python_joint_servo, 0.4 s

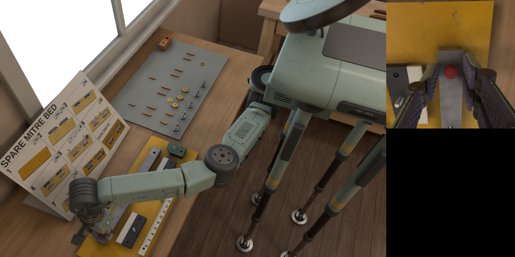R joints -89 99 87 51 85 96 -52, 537 602 63, 2 2 -100, 100 -1 2, 30. Torso joints 595. Base. Camera 160 802 1007, 24 -57 -79, -92 -40 1
arm.servo_j([-1.547, 1.734, 1.520, 0.887, 1.479, 1.683, -0.908])
arm.gripper.move(0.030)
torso.move(0.595)
base.move(0.000, 0.000, 0.000)

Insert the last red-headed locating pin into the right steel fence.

arm.servo_j([-1.563, 1.778, 1.494, 0.950, 1.450, 1.723, -0.963])
